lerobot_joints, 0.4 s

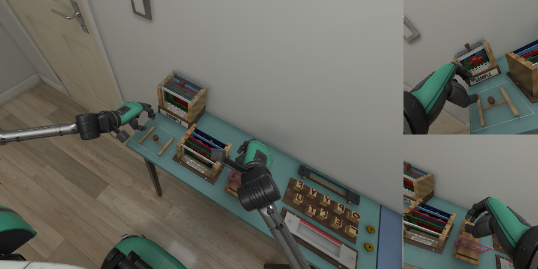R joints 72 47 -56 119 42 -76 69, 551 -87 208, 22 27 -94, 98 -4 21, 10, tips 15 35 124, 24 59 125, 6 59 125, -10 41 65, -21 39 59. L joints 38 81 -42 126 29 -42 72, 533 270 119, 37 -18 -91, -93 -8 -36, 34, tips 14 -23 124, 24 -71 125, 6 -71 125, -10 -40 66, -21 -39 60. Torso joints 236. Base. Camera 243 -86 726, 50 22 -84, 52 -85 9
{"right_j1.pos": 71.8, "right_j2.pos": 46.9, "right_j3.pos": -56.2, "right_j4.pos": 118.9, "right_j5.pos": 41.9, "right_j6.pos": -76.0, "right_j7.pos": 69.2, "right_grip.pos": 10, "right_thumb_x.pos": 15.1, "right_thumb_y.pos": 34.6, "right_thumb_z.pos": 124.2, "right_index_x.pos": 24.0, "right_index_y.pos": 59.4, "right_index_z.pos": 125.4, "right_middle_x.pos": 6.0, "right_middle_y.pos": 58.9, "right_middle_z.pos": 125.5, "right_ring_x.pos": -9.9, "right_ring_y.pos": 40.7, "right_ring_z.pos": 65.0, "right_little_x.pos": -21.5, "right_little_y.pos": 39.1, "right_little_z.pos": 58.9, "left_j1.pos": 37.6, "left_j2.pos": 80.8, "left_j3.pos": -41.5, "left_j4.pos": 125.7, "left_j5.pos": 29.4, "left_j6.pos": -42.4, "left_j7.pos": 71.6, "left_grip.pos": 35, "left_thumb_x.pos": 14.4, "left_thumb_y.pos": -22.7, "left_thumb_z.pos": 124.4, "left_index_x.pos": 23.6, "left_index_y.pos": -71.1, "left_index_z.pos": 125.4, "left_middle_x.pos": 6.5, "left_middle_y.pos": -71.5, "left_middle_z.pos": 125.0, "left_ring_x.pos": -9.7, "left_ring_y.pos": -40.0, "left_ring_z.pos": 65.9, "left_little_x.pos": -21.4, "left_little_y.pos": -38.9, "left_little_z.pos": 59.6, "t1.pos": 236.5, "forward.pos": 0.0, "left.pos": 0.0, "turn_left.pos": 0.0}

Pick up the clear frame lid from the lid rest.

{"right_j1.pos": 66.3, "right_j2.pos": 63.6, "right_j3.pos": -50.6, "right_j4.pos": 129.5, "right_j5.pos": 47.2, "right_j6.pos": -70.6, "right_j7.pos": 68.1, "right_grip.pos": 10, "right_thumb_x.pos": 15.3, "right_thumb_y.pos": 34.4, "right_thumb_z.pos": 124.2, "right_index_x.pos": 24.0, "right_index_y.pos": 59.5, "right_index_z.pos": 125.4, "right_middle_x.pos": 6.0, "right_middle_y.pos": 59.0, "right_middle_z.pos": 125.5, "right_ring_x.pos": -9.9, "right_ring_y.pos": 40.8, "right_ring_z.pos": 66.3, "right_little_x.pos": -21.2, "right_little_y.pos": 39.2, "right_little_z.pos": 58.8, "left_j1.pos": 45.0, "left_j2.pos": 72.5, "left_j3.pos": -46.5, "left_j4.pos": 117.1, "left_j5.pos": 50.3, "left_j6.pos": -47.1, "left_j7.pos": 56.0, "left_grip.pos": 35, "left_thumb_x.pos": 14.6, "left_thumb_y.pos": -23.0, "left_thumb_z.pos": 124.4, "left_index_x.pos": 23.6, "left_index_y.pos": -70.7, "left_index_z.pos": 125.4, "left_middle_x.pos": 6.5, "left_middle_y.pos": -71.0, "left_middle_z.pos": 124.9, "left_ring_x.pos": -9.8, "left_ring_y.pos": -40.0, "left_ring_z.pos": 65.8, "left_little_x.pos": -21.2, "left_little_y.pos": -38.8, "left_little_z.pos": 59.7, "t1.pos": 237.5, "forward.pos": 0.0, "left.pos": 0.1, "turn_left.pos": 0.0}
